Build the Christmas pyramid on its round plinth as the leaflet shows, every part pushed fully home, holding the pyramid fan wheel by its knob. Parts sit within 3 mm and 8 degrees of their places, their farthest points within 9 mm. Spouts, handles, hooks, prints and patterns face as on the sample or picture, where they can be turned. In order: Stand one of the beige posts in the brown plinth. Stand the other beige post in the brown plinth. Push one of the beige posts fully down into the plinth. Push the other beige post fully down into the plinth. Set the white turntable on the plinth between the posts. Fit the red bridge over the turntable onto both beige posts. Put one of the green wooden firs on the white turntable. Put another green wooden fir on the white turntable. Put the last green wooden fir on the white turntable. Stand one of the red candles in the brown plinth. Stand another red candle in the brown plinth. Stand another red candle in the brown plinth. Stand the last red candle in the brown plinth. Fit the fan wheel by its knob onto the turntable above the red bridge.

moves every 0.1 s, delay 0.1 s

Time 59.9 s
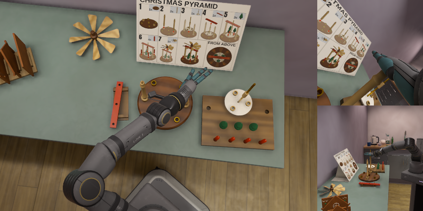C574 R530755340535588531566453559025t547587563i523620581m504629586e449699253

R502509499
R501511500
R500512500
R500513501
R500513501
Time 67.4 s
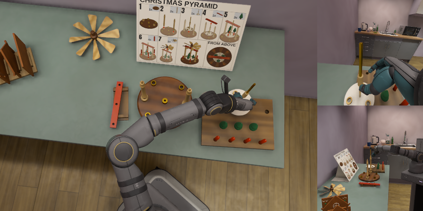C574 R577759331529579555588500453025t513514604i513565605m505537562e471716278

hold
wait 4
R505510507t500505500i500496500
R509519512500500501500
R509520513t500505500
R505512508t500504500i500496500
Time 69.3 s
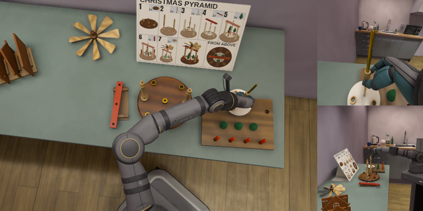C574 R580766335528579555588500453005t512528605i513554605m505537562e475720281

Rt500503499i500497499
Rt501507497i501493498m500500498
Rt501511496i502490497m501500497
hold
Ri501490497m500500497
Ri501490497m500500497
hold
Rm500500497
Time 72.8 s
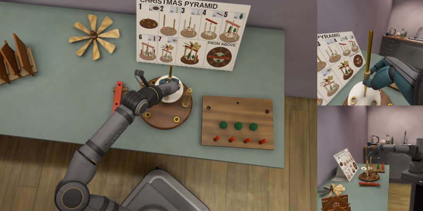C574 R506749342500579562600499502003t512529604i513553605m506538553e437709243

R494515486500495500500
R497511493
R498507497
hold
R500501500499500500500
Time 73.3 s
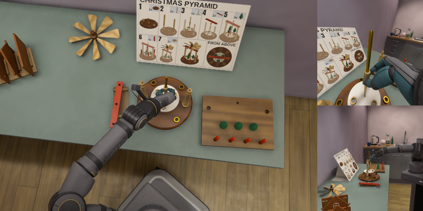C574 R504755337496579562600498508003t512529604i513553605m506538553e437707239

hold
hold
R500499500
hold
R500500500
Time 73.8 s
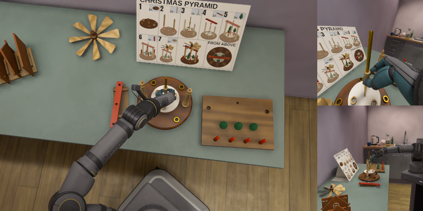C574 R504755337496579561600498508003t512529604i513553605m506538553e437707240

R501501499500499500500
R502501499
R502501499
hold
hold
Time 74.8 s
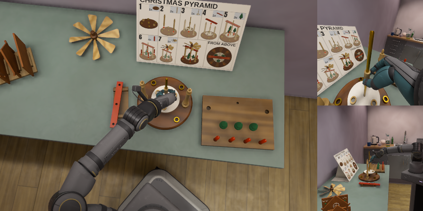C574 R504756337496579561600498509003t512529604i513553605m506538553e437706240

hold
hold
hold
R500500501
R499500501
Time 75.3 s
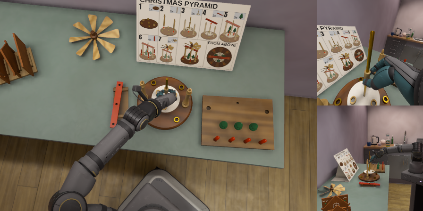C574 R504756337496579561600498509003t512529604i513553605m506538553e437706240

R499500502
hold
hold
R500499501
hold
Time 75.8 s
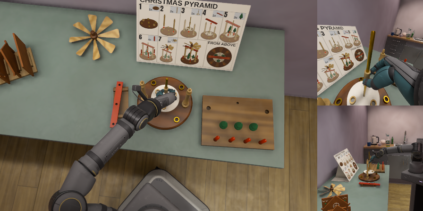C574 R504756337496579561600498509003t512529604i513553605m506538553e437706240

hold
hold
hold
R499499500
R498500500500501500500
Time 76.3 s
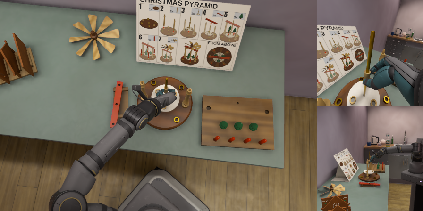C574 R504756337496579561600498509003t512529604i513553605m506538553e437706240

R498501500
R499503500
R500504500
R501505500
R500506499
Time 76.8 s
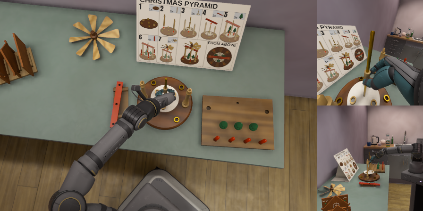C574 R504757337496579561600498508003t513529604i513553605m506538553e437708240

R500507499501500500500
R500499501500500500500
hold
R500497502
hold
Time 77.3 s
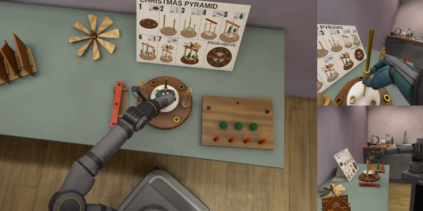C574 R504758337496579561600498508003t513530604i513553605m506538553e437708240

hold
hold
R500496500
R500494500
hold
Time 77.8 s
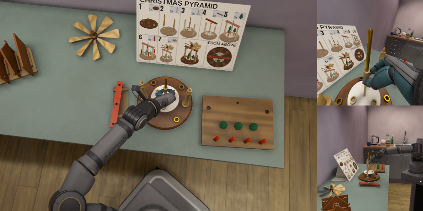C574 R504757337496579561600498508003t513530604i513553605m506538553e437708240

hold
hold
hold
hold
hold
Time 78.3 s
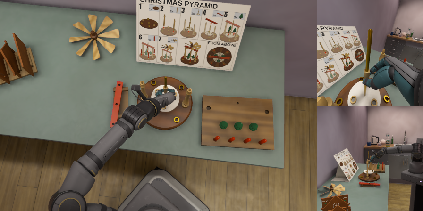C574 R504756337496579561600498508003t513530604i513553605m506538553e437707240

R500500499500499500500
hold
hold
hold
hold
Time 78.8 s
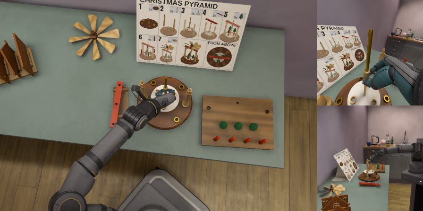C574 R504756337496579561600498509003t513530604i513553605m506538553e437707240

R500500499
R499501499
R499502499
R500503499
R500504500t500512496i502486495
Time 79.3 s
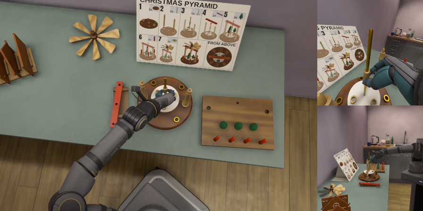C574 R503757337496579561600498509003t513530604i513553605m506538553e437707240

R500505500
R500505500
R500499500
hold
hold
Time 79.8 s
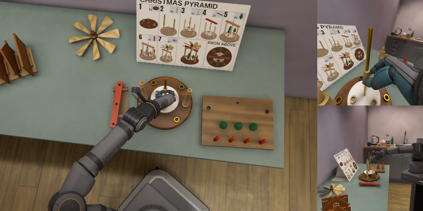C574 R503758337496579562600498509003t513529604i513552605m506538553e437707240

hold
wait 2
R500497501
R500495501
hold
hold
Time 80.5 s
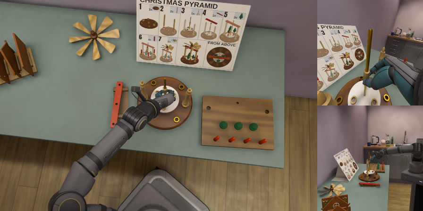C574 R503757337496579561600498509003t512529604i513552605m506538553e437707240

R500498500
hold
hold
R499499500500501500500
R498499501500502500500
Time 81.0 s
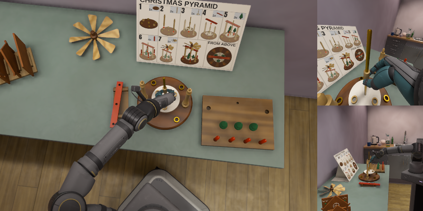C574 R503756337496579561600498509003t511529604i513552605m506538553e437707239

R497499501501503500500
R497499501501503500500
hold
hold
R500499500500501500500
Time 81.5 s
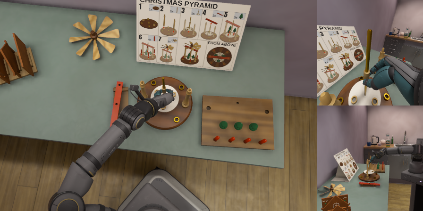C574 R502756337498578562600498506003t511529604i513552605m506538553e435710239

Rt503513496i502487496
hold
hold
hold
hold
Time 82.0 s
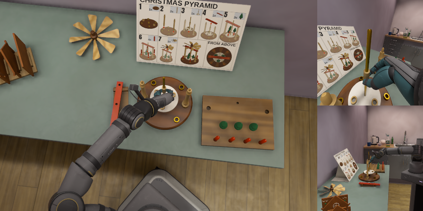C574 R502756337498578562600498505003t512529605i513552605m506538553e435711240

R501500501
R501501501
R501502501
R500504500
R500505500
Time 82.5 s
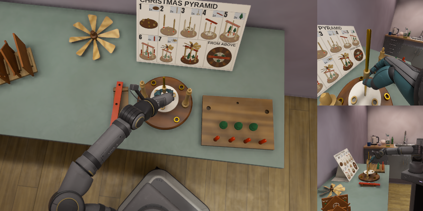C574 R503757338498578562600498505003t512529605i513552605m506538553e435711240

R501505500
R502506499500500501500
R499499501500500500500
hold
hold
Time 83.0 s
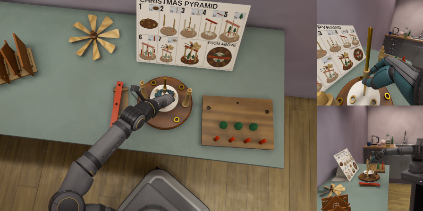C574 R503758337498578563600499505003t514529605i513552605m506538553e435711240

hold
hold
hold
R499498500499500500500t500512496i502487495
R499495500
hold
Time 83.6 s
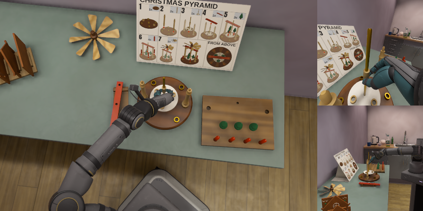C574 R502758338498578562600498505003t513529605i513552605m506538553e435711240

hold
hold
hold
R501499500500499500500
hold
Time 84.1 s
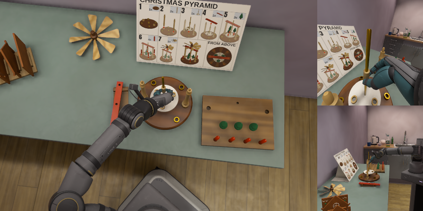C574 R502757338498579562600498505003t512529605i513552605m506538553e435711240

R502499500500498500500
R501499500500498500500
hold
hold
R500499500
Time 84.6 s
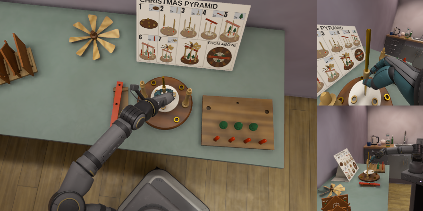C574 R502757338497579562600498507003t512529605i513552605m506538553e436709240

hold
hold
hold
R501500499
R501501499
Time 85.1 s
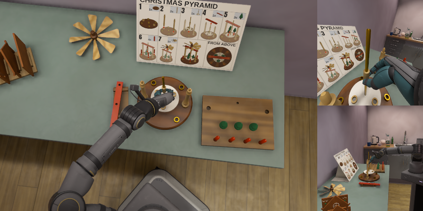C574 R503757338497579562600498507003t512529605i513552605m506538553e436709240

R501502499
R500503499
R500505500
R500505500
R502507499501500501500
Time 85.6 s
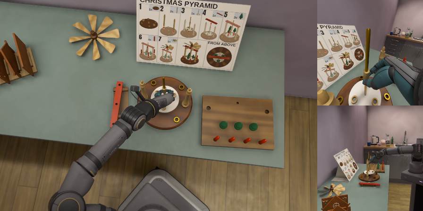C574 R503758337497579562600498507003t513529605i513552605m506538553e436709240

R499499500500500501500
hold
Rt501511496
R500499501i501496499
hold
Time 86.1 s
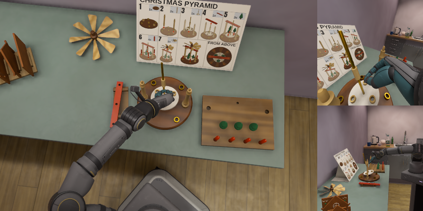C574 R502758337496578562600499507000t513536602i514545603m506538553e436708240

Ri501495498
Rt501507497i501494498
Rt500495502i499505502m500499506
Rt499498502i499503503m500499510
Ri499502502
Rt500502501i500497501
R500501501t500493500i499503499
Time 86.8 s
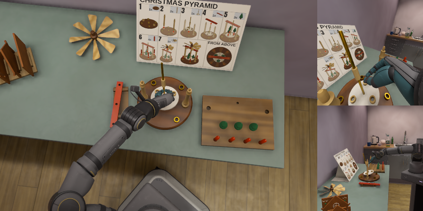C574 R502758337496578562600499507000t512534604i513548606m506536562e436708240

R501500502500500499500t500487500i499509499
R501498504501499498500t500484500i499513500
R501497504
R501496505i500506500
R500497505
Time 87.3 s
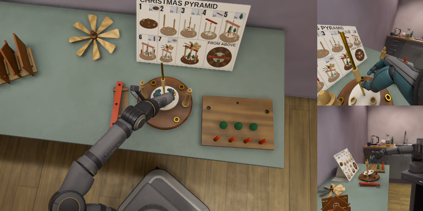C574 R503757338497578563600497508017t512519605i513560606m506537563e436709240

R500497505
R499498505
R500498505
R500498506
R500499507
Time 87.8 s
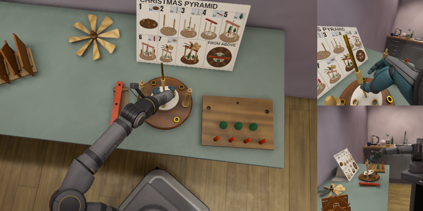C574 R503756340497578563600497508018t513518605i513561605m506537563e437709242

R499500508
R499501509
R499502511
R500503510
R499502509
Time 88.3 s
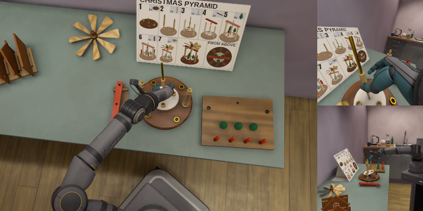C574 R502757344497578563600497508018t513518605i513561605m506537563e437711245

R499501506
hold
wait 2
R500500501t500502500i500499500
Rt500506500i500496500
R500501501
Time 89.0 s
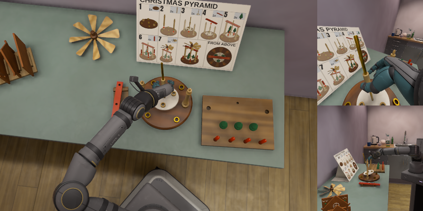C574 R502757346497578563600497508017t513519605i513560605m506537563e437711246

Rt500505500i500495500
R500500501t500504500i500495500
Rt500504500i500495500
Rt500504500i500495500
Rt500505500i500495500
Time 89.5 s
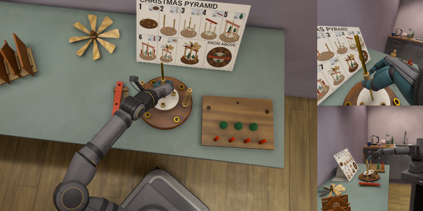C574 R502757346497578563600497508006t513526605i513553605m506537563e437712246

Rt500505500i501495500
Rt500505500i501495500
Rt500505500i501495500
Rt500505500i501495500
Rt500502499i500498499
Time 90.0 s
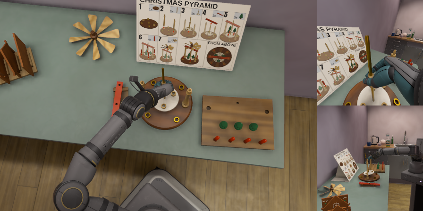C574 R502757346497578563600497508000t513532605i514547606m506537563e437712246

Rt500506498i500494498m500500499
R501500498501501500500t501510496i501490496m500500497
R502500495503502500500t501511496i502490496
R502500492506503501500t501511496m500500497
R502501491508503502500i502491496m500500497
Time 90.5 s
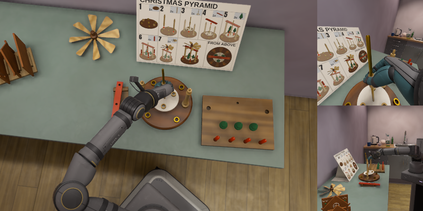C574 R502757345498577564600497507000t513534604i514544605m506537560e437712245

R503503491508503502500
R503504491508503502500i501492497m500500498
R503505492507502501500m500500497
R502505492506502501500
R501505494504502501500i501491497m500500498
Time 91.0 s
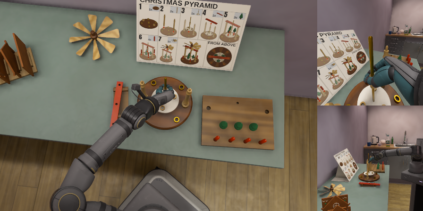C574 R504759341499568574600499502000t513536604i515543605m506537555e435711241

R501505496m500500498
Rm500501498
R500502500501500500500i501491496
hold
hold
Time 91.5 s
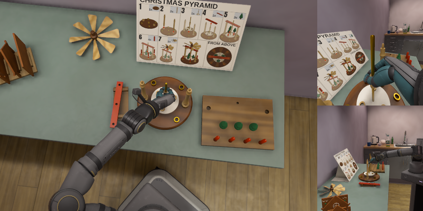C574 R504760340499566575600500501000t513535604i514543605m506538553e435711240

Rt500510496
Rt500507497i501494497
R500501501t500502499i500498499
Rt500499500i500501500
Rt500499500i500501500
Rt500498500i500502500
Rt501498500i500502500
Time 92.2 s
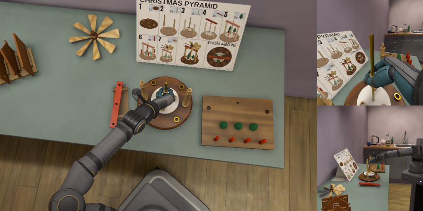C574 R504760340499566575600500501000t513533604i514545605m506538553e435712241

R500499501t500493500i499507500m500498503
Rt500487501i499513501m500499503
Rt500483501i499518501m500500505
Rt500482500i499518500m500500503
Rm500500505
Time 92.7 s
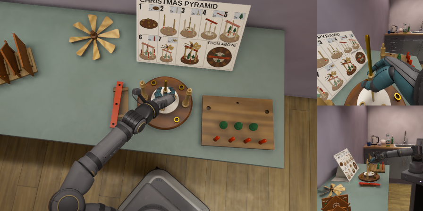C574 R504760341499566575600500501021t513517605i513563606m506537557e435712241

Ri500507500m500500504
Rm500500504
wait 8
R500499501
hold
hold
hold
R500497494
